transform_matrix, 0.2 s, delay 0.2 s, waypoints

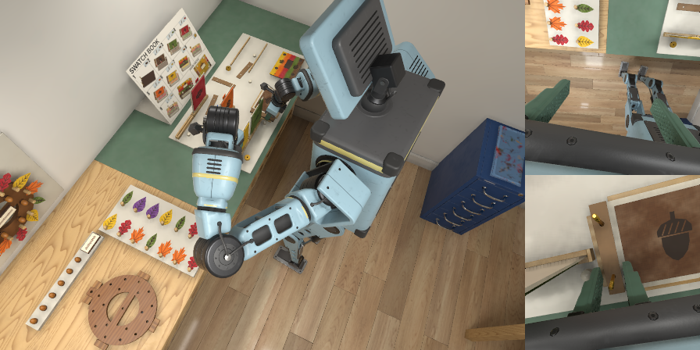R 414 -165 833, 26 4 -96, 16 -99 0, 28. L 283 320 1229, 0 0 -100, 0 -100 0, 110. Base. Camera -29 696 2120, 21 -41 -89, -83 -55 6
right matrix: 0.952 0.156 0.262 0.414 0.150 -0.988 0.041 -0.165 0.265 0.000 -0.964 0.833; gripper: 0.028
left matrix: 1.000 0.000 -0.004 0.283 0.000 -1.000 -0.002 0.320 -0.004 0.002 -1.000 1.229; gripper: 0.110
base: 0.000 0.000 0.000

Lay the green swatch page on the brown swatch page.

right matrix: 0.953 0.154 0.260 0.396 0.151 -0.988 0.032 -0.161 0.261 0.009 -0.965 0.892; gripper: 0.040
left matrix: 1.000 0.000 0.001 0.282 0.000 -1.000 0.002 0.320 0.001 -0.002 -1.000 1.228
